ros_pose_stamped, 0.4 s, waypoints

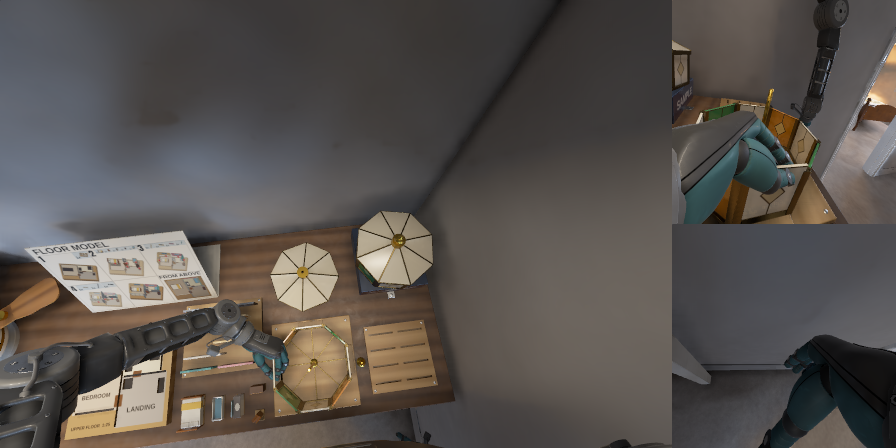R -157 -222 627, 22 31 -93, -50 -78 -38, 96, tips 15 -12 123, 21 106 124, 4 106 125, -13 107 122. L 122 178 870, -78 -5 -63, 3 99 -12, 0, tips 16 -41 124, 21 -54 126, 3 -53 124, -12 -52 121. Base. Head -7 69. Camera 216 -7 1740, 36 -4 -93, -12 -99 0
right_pose: {position: {x: -0.1567, y: -0.2220, z: 0.6268}, orientation: {x: -0.942, y: 0.276, z: -0.065, w: 0.181}}
right_gripper: {position: 0.0960}
right_thumb: {thumb_x: 0.0150, thumb_y: -0.0121, thumb_z: 0.1231}
right_index: {index_x: 0.0211, index_y: 0.1057, index_z: 0.1242}
right_middle: {middle_x: 0.0040, middle_y: 0.1064, middle_z: 0.1253}
right_ring: {ring_x: -0.0125, ring_y: 0.1067, ring_z: 0.1216}
left_pose: {position: {x: 0.1219, y: 0.1779, z: 0.8704}, orientation: {x: -0.037, y: -0.902, z: 0.048, w: 0.428}}
left_gripper: {position: 0.0000}
left_thumb: {thumb_x: 0.0155, thumb_y: -0.0409, thumb_z: 0.1245}
left_index: {index_x: 0.0210, index_y: -0.0540, index_z: 0.1262}
left_middle: {middle_x: 0.0034, middle_y: -0.0531, middle_z: 0.1244}
left_ring: {ring_x: -0.0121, ring_y: -0.0515, ring_z: 0.1212}
base: {forward: 0.0000, left: 0.0000, turn_left: 0.000}
head: {pan: -0.118, tilt: 1.200}

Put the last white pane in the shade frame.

right_thumb: {thumb_x: 0.0149, thumb_y: -0.0120, thumb_z: 0.1231}
right_index: {index_x: 0.0211, index_y: 0.1056, index_z: 0.1243}
right_middle: {middle_x: 0.0039, middle_y: 0.1063, middle_z: 0.1253}
right_ring: {ring_x: -0.0126, ring_y: 0.1067, ring_z: 0.1216}
left_pose: {position: {x: 0.1220, y: 0.1778, z: 0.8597}, orientation: {x: -0.038, y: -0.902, z: 0.048, w: 0.428}}
left_thumb: {thumb_x: 0.0154, thumb_y: -0.0385, thumb_z: 0.1247}
left_index: {index_x: 0.0211, index_y: -0.0560, index_z: 0.1263}
left_middle: {middle_x: 0.0036, middle_y: -0.0551, middle_z: 0.1247}
left_ring: {ring_x: -0.0123, ring_y: -0.0538, ring_z: 0.1213}
base: {forward: 0.0000, left: 0.0001, turn_left: 0.000}
